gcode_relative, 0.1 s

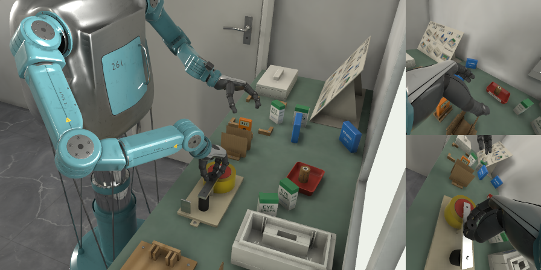R 436 -52 92, -1 -1 -100, 47 88 -1, 22, tips 15 27 124, 25 63 125, 7 66 125. L 443 222 193, 65 -50 -58, -61 -79 0, 79, tips 15 0 125, 21 -94 126, 4 -94 126. Base. Camera 773 -898 846, -33 76 -56, 91 41 2

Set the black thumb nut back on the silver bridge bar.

T1 G91 G1 X0.3 Y0.7 Z0.1 A0.3 B0.0 C-11.0 S7.7
